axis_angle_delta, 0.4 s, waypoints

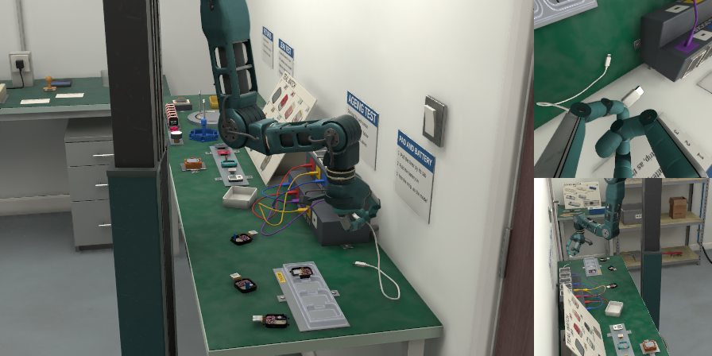R 391 -123 146, 42 52 -74, 44 60 67, 7, tips 0 -8 146, -18 -11 98, -5 3 148. Base. Camera 160 -1555 775, 1 94 -35, 100 -1 1

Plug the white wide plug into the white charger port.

position: -1.3 4.5 8.2; rotation: 0.11 -0.72 0.69 25.9; gripper: 0.3; thumb: 0.0 1.0 -0.7; index: 0.0 0.0 0.1; middle: 1.1 -0.6 -0.7
base: 0.0 0.0 0.0
